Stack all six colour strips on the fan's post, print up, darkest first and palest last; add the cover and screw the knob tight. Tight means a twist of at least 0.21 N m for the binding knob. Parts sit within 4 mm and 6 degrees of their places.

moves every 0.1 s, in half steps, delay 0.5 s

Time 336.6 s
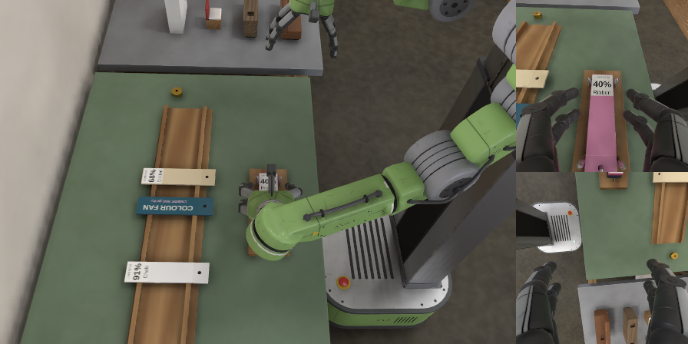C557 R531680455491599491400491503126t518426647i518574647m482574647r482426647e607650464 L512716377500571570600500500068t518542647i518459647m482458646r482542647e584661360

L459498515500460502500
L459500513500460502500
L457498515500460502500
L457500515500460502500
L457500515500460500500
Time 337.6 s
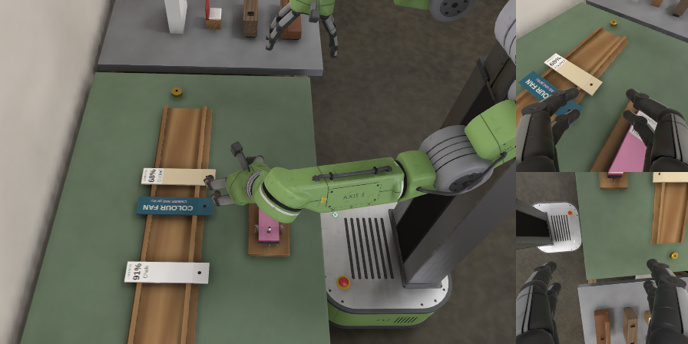C557 R531680455491599491400491503126t518426647i518574647m482574647r482426647e607650464 L491711384460572557582500558068t518542647i518458647m482458646r482542647e591663363

L457504517500460500500
L457506515500462500500
L455508515500462502500
L457510517498460502500
L457510517498460500500
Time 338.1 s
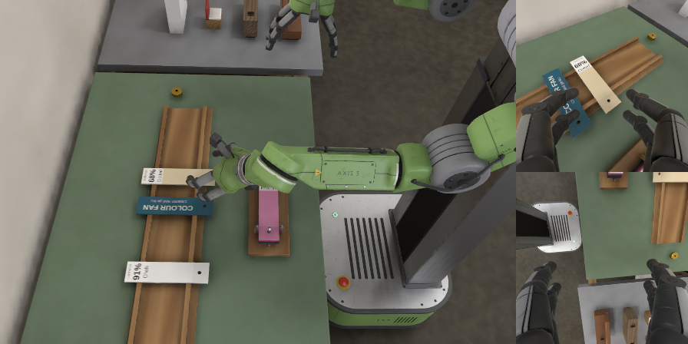C557 R531680455491599491400491503126t518426647i518574647m482574647r482426647e607650464 L477711388442572538554500584068t518542647i518458647m482458646r482542647e591663365

L457510517500462500500
L463508514500468502500
L474506510500476502500
L487504504
L498500502498496500500
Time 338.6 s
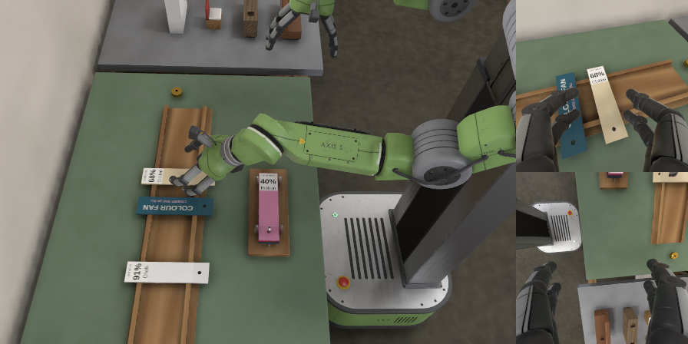C557 R531680455491599491400491503126t518426647i518574647m482574647r482426647e607650464 L467713391433572519526500596068t518542647i518458647m482458646r482542647e584663367

hold
hold
L502510500500498500500t500497500i500503500m500503500r500497500
L500522502t500495500i500505500m500505500r500495500
L500528502t500495500m500505500
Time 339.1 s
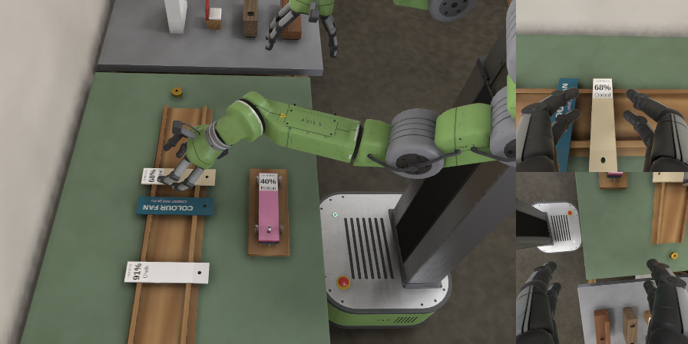C557 R531680455491599491400491503126t518426647i518574647m482574647r482426647e607650464 L458715394431572502502500600068t518542647i518458647m482458646r482542647e575662371

L502526502t500491499i500513498m500513499r500487498
L504526501t500499500i500501500m500502500r500499500
L504522501
L502512500
Lt500501500i500498500r500502500
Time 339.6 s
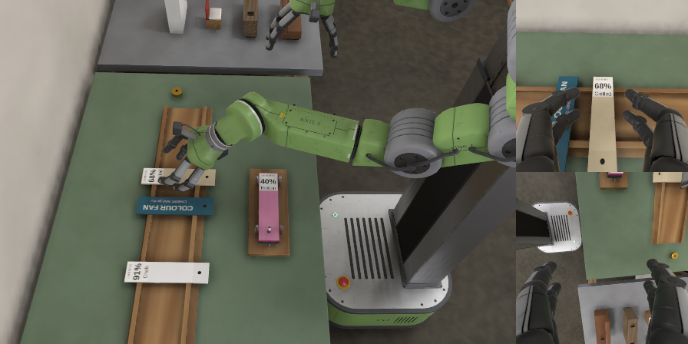C557 R531680455491599491400491503126t518426647i518574647m482574647r482426647e607650464 L458718394431572501501500600061t518539647i518461647m482461646r482539647e574662372

hold
hold
Lt500495500i500506500m500505500r500494500
Lt500489500i500511500m500511500r500489500
Lt500495499i500507499m500507499r500493499
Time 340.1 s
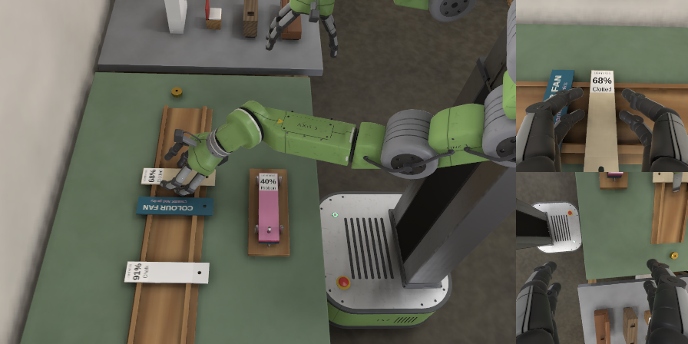C557 R531680455491599491400491503126t518426647i518574647m482574647r482426647e607650464 L458723395431572501501500600056t518536647i518464647m482465646r482536647e574663372

Lt500483495i500524493m500524493r500476493
Lt500497500i500503500m500499500r500500501
Lt500492499i500511498m500515497r500485497
Lt500485495i500521491m500532488r500468487
Lt500479491i500529485m500538483r500461482
L502486498t500509503i500487504m500502501r500497500
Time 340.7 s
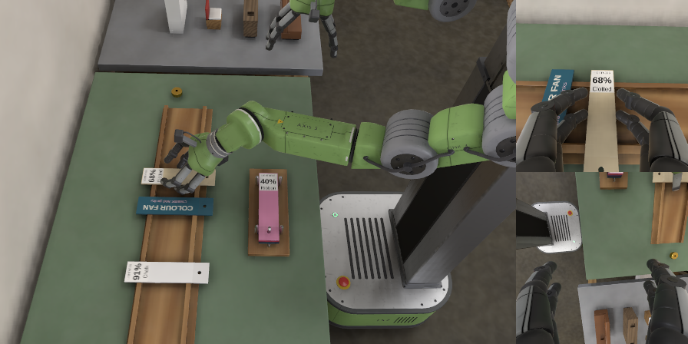C557 R531680455491599491400491503126t518426647i518574647m482574647r482426647e607650464 L458724395431572501501500600034t518526645i518476645m482472646r482528646e574663372

L502462498
L509442495500508500500m500503501r500497501
L520436491500520500500m500505500r500495500
L533450485500530500500i500497501m500506499
L538472482500536500500m500507499r500494499
